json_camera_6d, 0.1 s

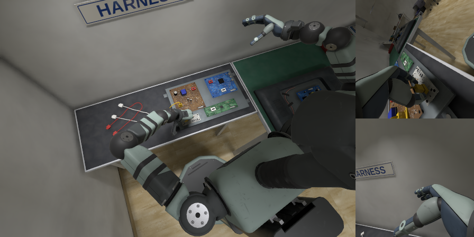R 272 -330 689, -87 28 40, -19 -95 25, 81, tips 13 -10 103, 18 89 104, 3 90 105, -11 90 102. L 48 3 1008, -2 19 98, -95 29 -8, 14, tips 13 -20 104, 13 -59 105, 5 -36 59, -8 -34 55. Base. Camera 985, 1 -35 -94
{"right": {"position": [0.272, -0.330, 0.689], "rotation": [-0.452, -0.143, -0.881, -0.191, -0.949, 0.252], "gripper": 0.081, "thumb": [0.013, -0.010, 0.103], "index": [0.018, 0.089, 0.104], "middle": [0.003, 0.090, 0.105], "ring": [-0.011, 0.090, 0.102]}, "left": {"position": [0.048, 0.003, 1.008], "rotation": [0.299, 0.938, -0.173, -0.954, 0.290, -0.078], "gripper": 0.014, "thumb": [0.013, -0.020, 0.104], "index": [0.013, -0.059, 0.105], "middle": [0.005, -0.036, 0.059], "ring": [-0.008, -0.034, 0.055]}, "base": [0.000, 0.000, 0.000]}

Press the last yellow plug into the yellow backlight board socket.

{"right": {"position": [0.272, -0.330, 0.689], "rotation": [-0.452, -0.142, -0.881, -0.191, -0.949, 0.250], "gripper": 0.081, "thumb": [0.013, -0.010, 0.103], "index": [0.018, 0.089, 0.104], "middle": [0.003, 0.090, 0.105], "ring": [-0.011, 0.090, 0.102]}, "left": {"position": [0.052, 0.011, 1.002], "rotation": [0.298, 0.938, -0.175, -0.954, 0.288, -0.079], "gripper": 0.019, "thumb": [0.013, -0.016, 0.104], "index": [0.013, -0.063, 0.105], "middle": [0.005, -0.037, 0.065], "ring": [-0.008, -0.033, 0.056]}, "base": [0.000, 0.000, -0.001]}
